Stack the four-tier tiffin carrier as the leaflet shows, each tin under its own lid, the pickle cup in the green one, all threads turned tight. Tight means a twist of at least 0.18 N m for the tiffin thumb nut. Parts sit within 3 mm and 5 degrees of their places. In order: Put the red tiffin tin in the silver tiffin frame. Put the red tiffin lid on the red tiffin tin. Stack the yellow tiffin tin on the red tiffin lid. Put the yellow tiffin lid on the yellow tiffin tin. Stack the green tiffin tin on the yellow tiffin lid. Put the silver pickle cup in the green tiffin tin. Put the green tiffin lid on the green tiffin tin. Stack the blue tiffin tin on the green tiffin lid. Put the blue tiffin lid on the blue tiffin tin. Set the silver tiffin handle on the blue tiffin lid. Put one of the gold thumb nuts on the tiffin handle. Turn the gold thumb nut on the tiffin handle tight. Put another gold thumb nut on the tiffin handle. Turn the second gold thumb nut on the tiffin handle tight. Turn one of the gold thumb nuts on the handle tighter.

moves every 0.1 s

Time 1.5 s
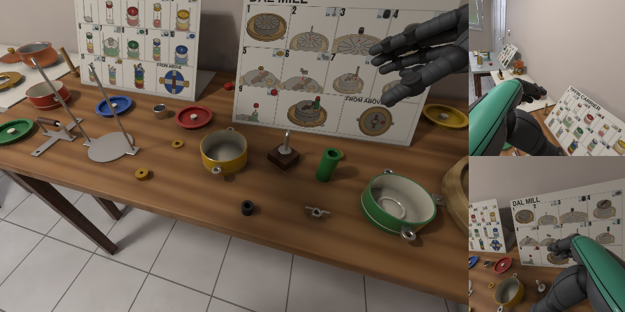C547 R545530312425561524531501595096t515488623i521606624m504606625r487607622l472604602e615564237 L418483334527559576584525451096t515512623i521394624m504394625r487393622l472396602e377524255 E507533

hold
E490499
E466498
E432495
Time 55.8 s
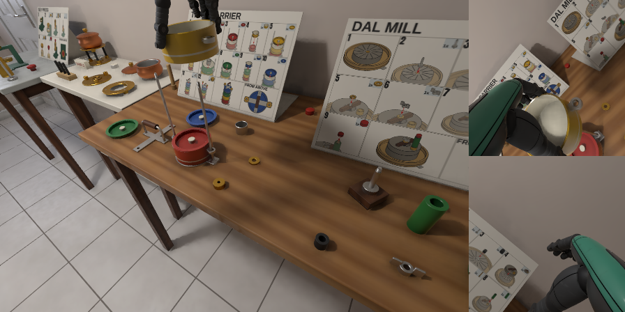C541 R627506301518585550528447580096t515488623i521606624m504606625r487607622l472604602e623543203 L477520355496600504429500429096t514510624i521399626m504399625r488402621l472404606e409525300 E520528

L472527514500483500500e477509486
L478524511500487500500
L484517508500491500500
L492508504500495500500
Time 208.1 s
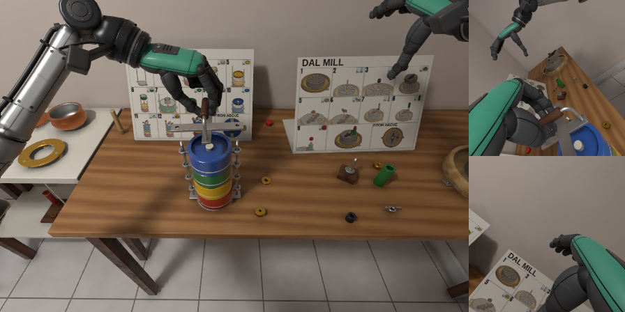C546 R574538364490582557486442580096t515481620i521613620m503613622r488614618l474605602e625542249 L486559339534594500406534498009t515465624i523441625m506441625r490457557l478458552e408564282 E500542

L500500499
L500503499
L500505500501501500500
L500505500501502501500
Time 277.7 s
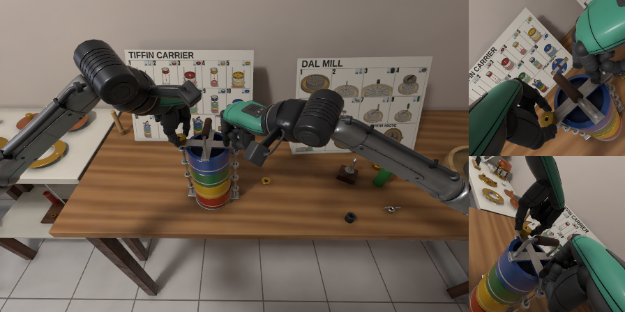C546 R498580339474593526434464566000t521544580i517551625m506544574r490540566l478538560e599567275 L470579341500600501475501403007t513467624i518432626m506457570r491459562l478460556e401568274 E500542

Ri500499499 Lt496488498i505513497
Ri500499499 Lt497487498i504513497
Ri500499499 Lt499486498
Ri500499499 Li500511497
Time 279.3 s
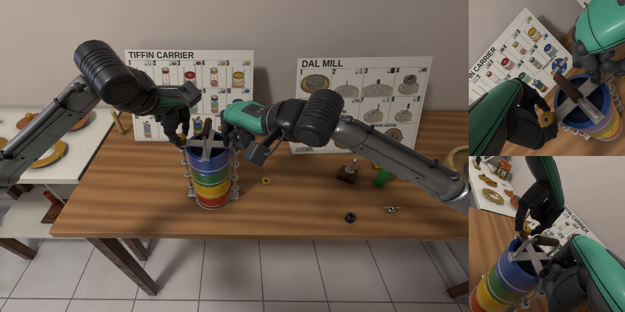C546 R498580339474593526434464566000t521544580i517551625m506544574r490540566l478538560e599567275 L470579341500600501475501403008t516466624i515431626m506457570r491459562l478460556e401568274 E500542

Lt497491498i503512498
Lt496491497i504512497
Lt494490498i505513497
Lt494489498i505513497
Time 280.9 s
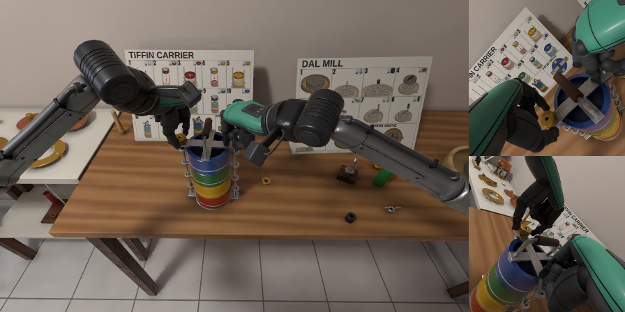C546 R498580339474593526434464566000t521544580i517551625m506544574r490540566l478538560e600567275 L470579341500600501475501403014t516471624i515428626m506457570r491459562l478460556e401568274 E500542

Lt502488498i501512499
Lt501488498i502513498
Ri500499499 Lt498492498
Ri500499499 Lt496492498
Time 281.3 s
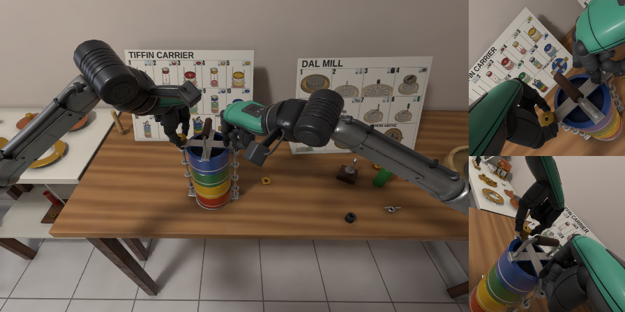C546 R498580339474593526434464566000t521544580i517551625m506544574r490540566l478538560e599567275 L470579341500600501475501403007t516466624i515431626m506457570r491459562l478460556e401568274 E500542

Ri500499499 Lt495491497i503512497
Lt495490498i505512497
Lt495489498i506513497
Lt496488498i505513497
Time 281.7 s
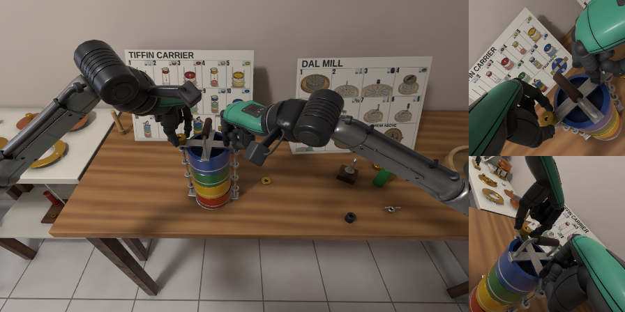C546 R498580339474593526434464566000t521544580i517551625m506544574r490540566l478538560e599567275 L470579341500600501475501403005t509465625i522434626m506457570r491459562l478460556e401568274 E500542

Lt497487498i503513497
L500501502t499487498i501512497
Lt501487498i500511497
Lt496499499i504499500
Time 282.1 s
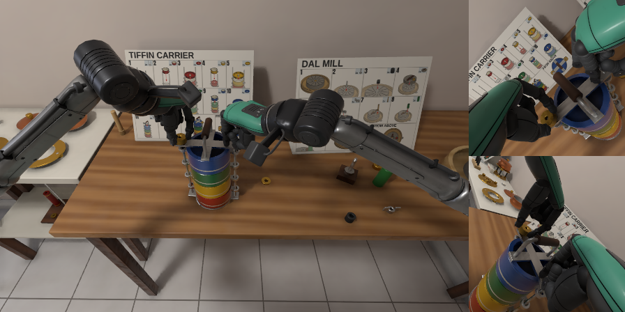C546 R498580339474593526434464566000t521544580i517551625m506544574r490540566l478538560e599567275 L470579341500600501475501403000t502463625i527439625m506457570r491459562l478460556e401568274 E500542

Lt495502499i505496500
Lt497503500i503494501
Lt503506500i496493500
Lt512508500i489492500
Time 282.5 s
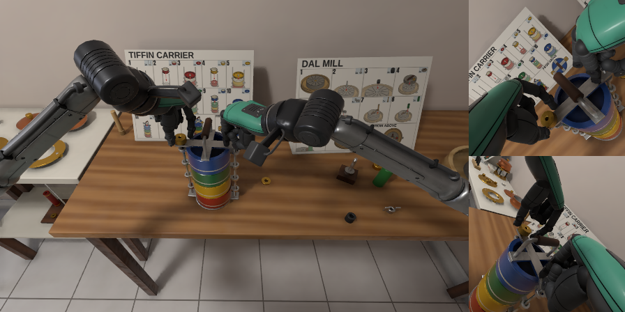C546 R498580339474593526434464566000t521544580i517551625m506544574r490540566l478538560e600567275 L470579341500600501475501403006t500466624i530433626m506457570r491459562l478460556e401568274 E500542

Lt516507500i485494500
Lt513503499i489498500
Lt507496499i495504500
Lt502490498i499510499
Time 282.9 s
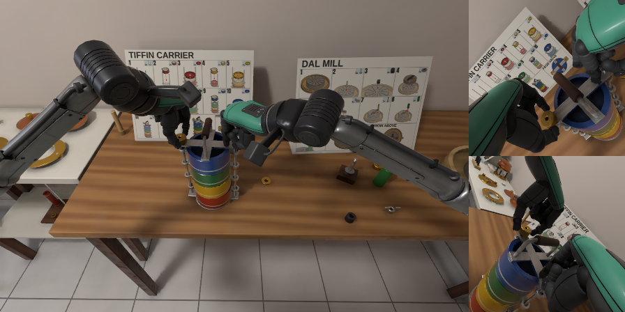C546 R498580339474593526434464566000t521544580i517551625m506544574r490540566l478538560e600567275 L470579341500600501475501403012t517469624i515429626m506457570r491459562l478460556e401568274 E500542

Lt500488498i501513498
Lt498491499i502512498
Lt497491498
Lt496491498i503512498
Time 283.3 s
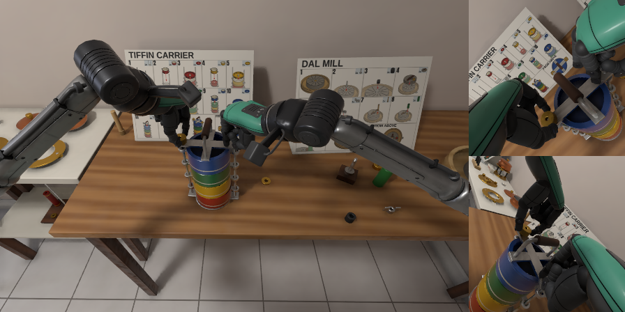C546 R498580339474593526434464566000t521544580i517551625m506544574r490540566l478538560e599567275 L470579341500600501475501403008t515467624i515431626m506457570r491459562l478460556e401568274 E500542

Lt495490497i504513497
Lt495489498i505513497
Lt496488498i505513497
Lt497487498i504513497
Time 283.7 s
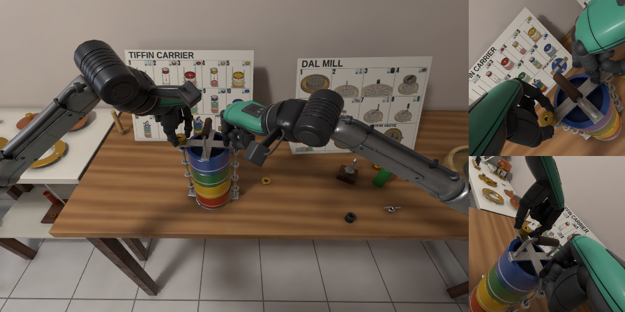C546 R498580339474593526434464566000t521544580i517551625m506544574r490540566l478538560e599567275 L470579341500600501475501403005t507465625i523434626m506457570r491459562l478460556e401568274 E500542

Lt499486498i503513497
Lt500487498i501512497
Lt496498500i503501500
Lt495501499i504497500
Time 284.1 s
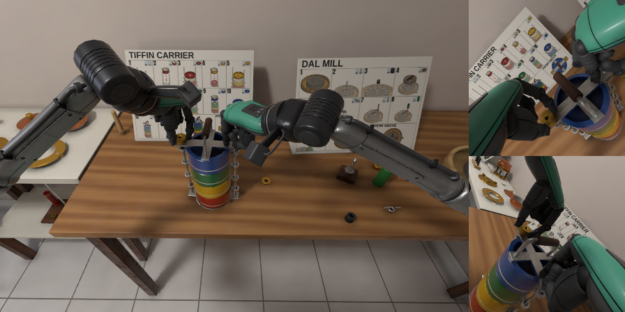C546 R498580339474593526434464566000t521544580i517551625m506544574r490540566l478538560e599567275 L470579341500600501475501403001t501463625i528439625m506457570r491459562l478460556e401568274 E500542

Ri500498499 Lt496502499i504495500
Lt501504500i500494500
Lt509508500i492492500
Lt515508500i485493500
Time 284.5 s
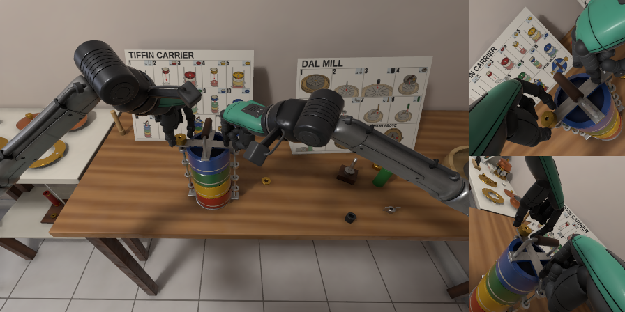C546 R498580339474593526434464566000t521544580i517551625m506544574r490540566l478538560e600567275 L470579341500600501475501403008t502467624i528432625m506457570r491459562l478460556e401568274 E500542

Lt515505500i486495500
Lt509499500i492502500
Lt504493498i498508499
Ri500499499 Lt501488498i501513499
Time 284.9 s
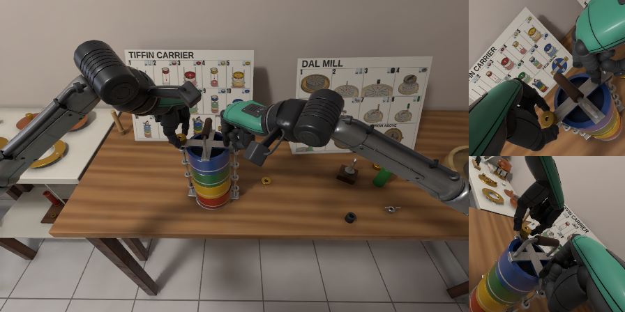C546 R498580339474593526434464566000t521544580i517551625m506544574r490540566l478538560e600567275 L470579341500600501475501403010t516467623i514430625m506457570r491459562l478460556e401568274 E500542

Ri500499499 Lt498489498i502513498
Ri500499499
Ri500499499 Lt497491498i503512497
Lt496491497i504512497
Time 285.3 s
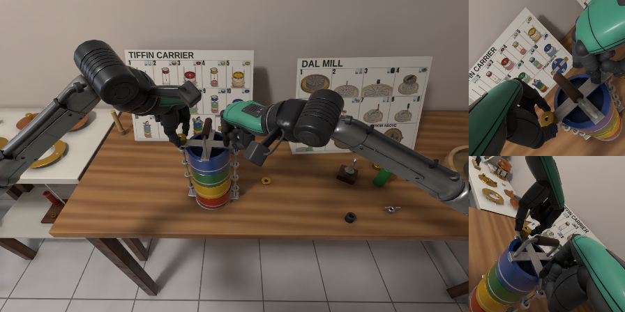C546 R498580339474593526434464566000t521544580i517551625m506544574r490540566l478538560e599567275 L470579341500600501475501403008t515466624i516431626m506457570r491459562l478460556e401568274 E500542

Lt495490497i505513497
Ri500499499 L500501501t495489498i505513497
Lt495487498i504513497
Li503513497
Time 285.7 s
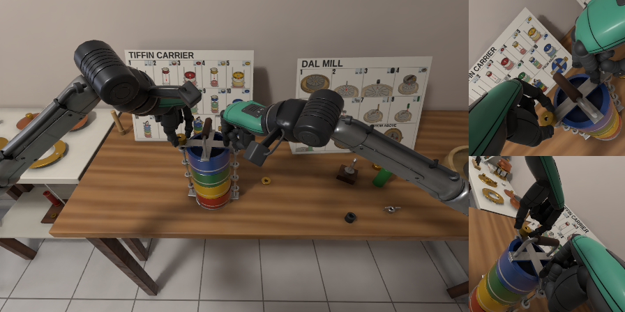C546 R498580339474593526434464566000t521544580i517551625m506544574r490540566l478538560e599567275 L470579341500600501475501403004t507465625i524436626m506457570r491459562l478460556e401568274 E500542

Lt499486498
Ri500498499 Lt495497499i503501500
Lt494499499i504498500
Lt494501499i505496500
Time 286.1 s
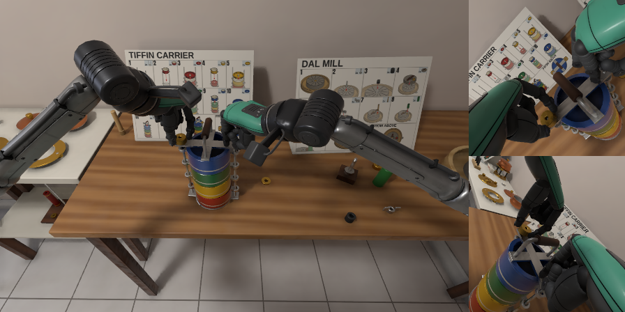C546 R498580339474593526434464566000t521544580i517551625m506544574r490540566l478538560e599567275 L470579341500600501475501403002t500464624i529437625m506457570r491459562l478460556e401568274 E500542

Lt498503500i502495500
Lt506506500i495493500
Lt514508500i488493500
Lt516506500i485495500
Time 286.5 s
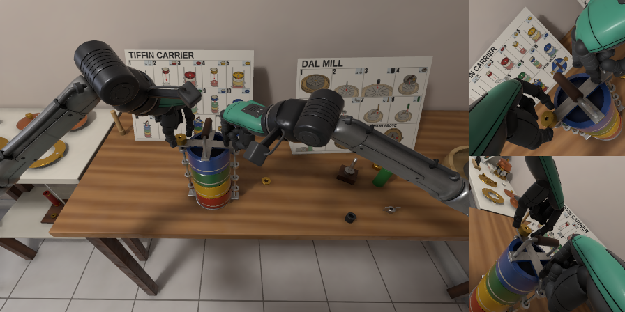C546 R498580339474593526434464566000t521544580i517551625m506544574r490540566l478538560e600567275 L470579341500600501475501403011t505469624i524430625m506457570r491459562l478460556e401568274 E500542

Lt512502500i490499500
Lt506495499i496505500
Ri500499499 Lt502489498i500511499
Ri500499499 Lt500488497i501513498
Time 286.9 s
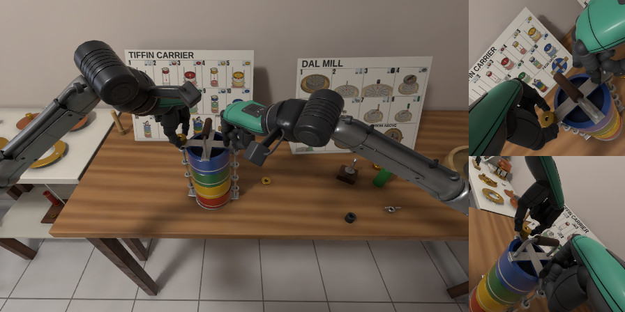C546 R498580339474593526434464566000t521544580i517551625m506544574r490540566l478538560e600567275 L470579341500600501475501403009t517467624i515430626m506457570r491459562l478460556e401568274 E500542

Ri500499499 Lt497491498
Ri500499499 Li502512498
Ri500499499 Lt496491498i504512497
Ri500499499 Lt495490498i505513497
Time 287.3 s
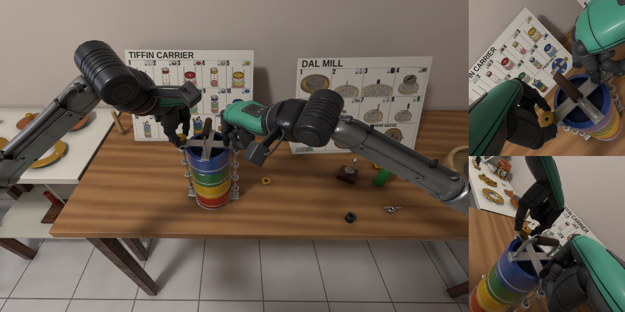C546 R498580339474593526434464566000t521544580i517551625m506544574r490540566l478538560e599567275 L470579341500600501475501403008t514467624i517431626m506457570r491459562l478460556e401568274 E500542

Ri500499499 Lt495489498i506513497
Ri500499499 Lt496487498i505513497
Ri500499499 Lt497487498i503513497
Ri500499499 Lt499486498i502512497
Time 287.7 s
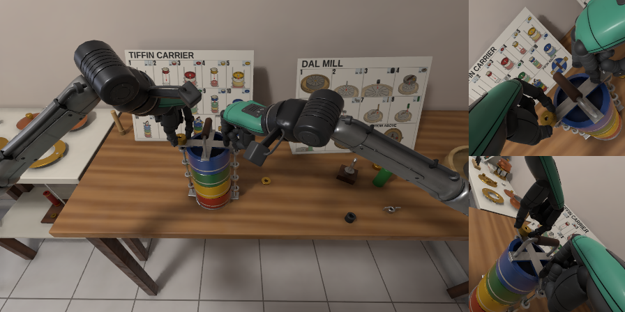C546 R498580339474593526434464566000t521544580i517551625m506544574r490540566l478538560e599567275 L470579341500600501475501403003t505464625i525437625m506457570r491459562l478460556e401568274 E500542

Ri500499499 Li500511497
Lt496499499i503500500
Lt495502500i505496501
Li504495501
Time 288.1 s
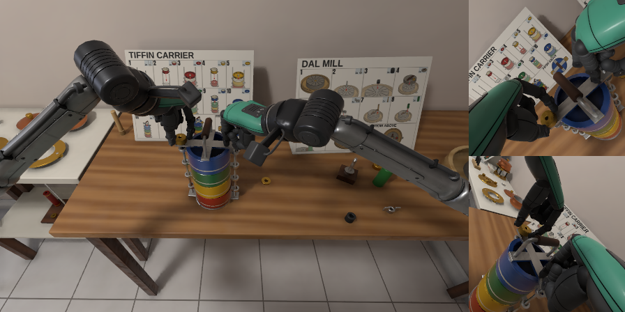C546 R498580339474593526434464566000t521544580i517551625m506544574r490540566l478538560e599567275 L470579341500600501475501403002t500464624i529437625m506457570r491459562l478460556e401568274 E500542

Lt502505500i498493500
Lt511507500i490492500
Ri500499499 Lt516508500i485493500
Lt514504499i487498500
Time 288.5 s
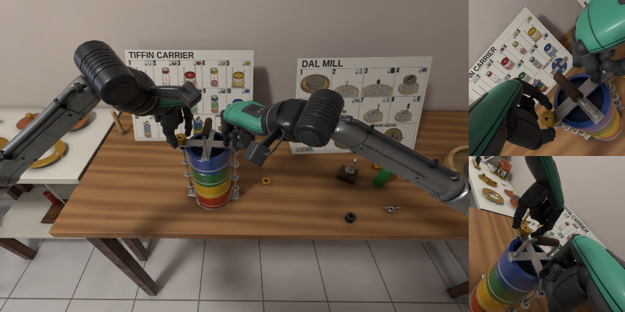C546 R498580339474593526434464566000t521544580i517551625m506544574r490540566l478538560e600567275 L470579341500600501475501403015t512471625i518427626m506457570r491459562l478460556e401568274 E500542

Lt508498499i493503499
Lt503492499i499509499
Lt501488498i502513498
Ri500499499 Lt498490498i502513498
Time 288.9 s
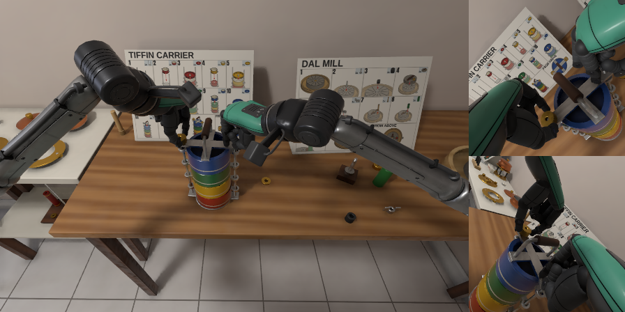C546 R498580339474593526434464566000t521544580i517551625m506544574r490540566l478538560e599567275 L470579341500600501475501403008t517466624i515430626m506457570r491459562l478460556e401568274 E500542

Ri500499499 Lt497492498
Lt497492498i503512498
Lt496491497i504512497
Lt495490498i505513497
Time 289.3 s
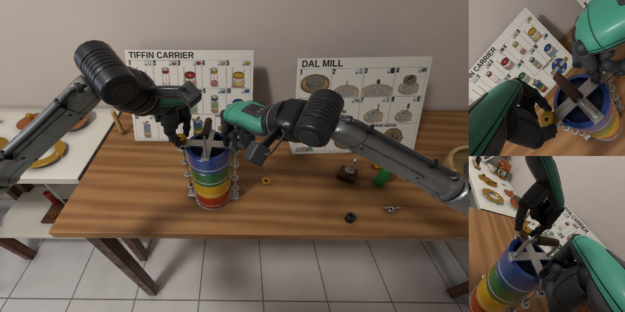C546 R498580339474593526434464566000t521544580i517551625m506544574r490540566l478538560e599567275 L470579341500600501475501403007t513466624i518432626m506457570r491459562l478460556e401568274 E500542

Lt495489498i505513497
Lt495487498i504513497
Lt497486498i503513497
Lt498486498
